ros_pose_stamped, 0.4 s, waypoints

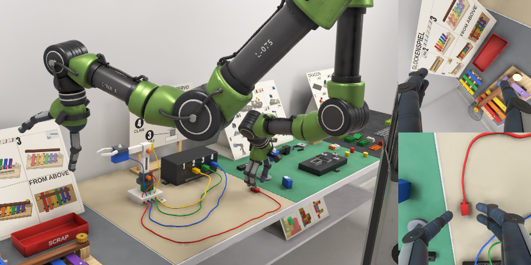R 284 -442 42, 4 -2 -100, 44 90 0, 42, tips 0 -30 145, 12 29 147, -12 29 147. L 715 130 300, 57 -7 -82, -82 -2 -57, 126, tips 0 75 145, 12 -74 147, -12 -74 147. Base. Camera 77 1032 706, 26 -91 -32, -95 -29 5
right_pose: {position: {x: 0.2840, y: -0.4424, z: 0.0424}, orientation: {x: 0.223, y: 0.975, z: -0.005, w: 0.020}}
right_gripper: {position: 0.0422}
right_thumb: {thumb_x: 0.0000, thumb_y: -0.0302, thumb_z: 0.1452}
right_index: {index_x: 0.0115, index_y: 0.0289, index_z: 0.1468}
right_middle: {middle_x: -0.0115, middle_y: 0.0292, middle_z: 0.1465}
left_pose: {position: {x: 0.7153, y: 0.1303, z: 0.3000}, orientation: {x: -0.674, y: 0.674, z: -0.239, w: 0.185}}
left_gripper: {position: 0.1261}
left_thumb: {thumb_x: 0.0000, thumb_y: 0.0752, thumb_z: 0.1454}
left_index: {index_x: 0.0115, index_y: -0.0741, index_z: 0.1465}
left_middle: {middle_x: -0.0115, middle_y: -0.0741, middle_z: 0.1465}
base: {forward: 0.0000, left: 0.0000, turn_left: 0.000}

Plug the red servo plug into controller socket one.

right_pose: {position: {x: 0.2839, y: -0.4435, z: 0.0189}, orientation: {x: 0.222, y: 0.975, z: -0.002, w: 0.023}}
right_gripper: {position: 0.0268}
right_thumb: {thumb_x: 0.0000, thumb_y: -0.0226, thumb_z: 0.1452}
right_index: {index_x: 0.0115, index_y: 0.0203, index_z: 0.1468}
right_middle: {middle_x: -0.0115, middle_y: 0.0205, middle_z: 0.1465}
left_pose: {position: {x: 0.7156, y: 0.1304, z: 0.2998}, orientation: {x: -0.674, y: 0.674, z: -0.237, w: 0.186}}
base: {forward: -0.0001, left: 0.0001, turn_left: 0.000}
